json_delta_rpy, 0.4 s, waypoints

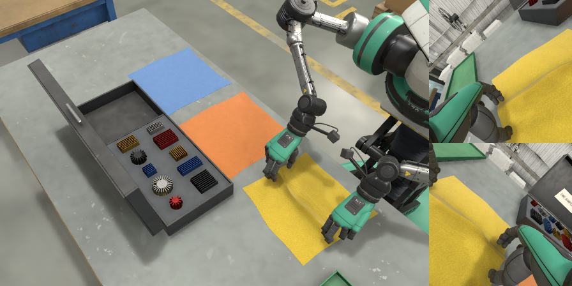R 592 -122 23, 0 0 -100, 100 0 0, 52, tips 15 14 124, 23 80 126, 6 80 125, -10 40 66, -21 39 59. L 609 111 24, -1 1 -100, -100 0 1, 52, tips 15 -14 124, 24 -80 125, 6 -81 125, -10 -41 66, -21 -39 59. Base. Camera 1171 340 1003, -38 -52 -76, -79 61 -2

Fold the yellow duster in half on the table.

{"right": {"position": {"x": -0.3, "y": 0.2, "z": -8.1}, "thumb": {"thumb_x": -0.5, "thumb_y": -0.5, "thumb_z": 0.8}, "index": {"index_x": 0.0, "index_y": 0.1, "index_z": 0.0}, "middle": {"middle_x": 0.1, "middle_y": -0.1, "middle_z": 0.4}, "ring": {"ring_x": -0.1, "ring_y": 0.1, "ring_z": -0.6}, "little": {"little_x": 0.3, "little_y": 0.3, "little_z": -0.5}}, "left": {"position": {"x": 0.5, "y": -0.2, "z": -8.7}, "thumb": {"thumb_x": 0.2, "thumb_y": -0.7, "thumb_z": 0.4}, "index": {"index_x": 0.1, "index_y": -0.2, "index_z": 0.0}, "middle": {"middle_x": 0.5, "middle_y": 0.4, "middle_z": 0.0}, "ring": {"ring_x": -0.1, "ring_y": 0.0, "ring_z": -0.6}, "little": {"little_x": 0.3, "little_y": -0.3, "little_z": -0.5}}}
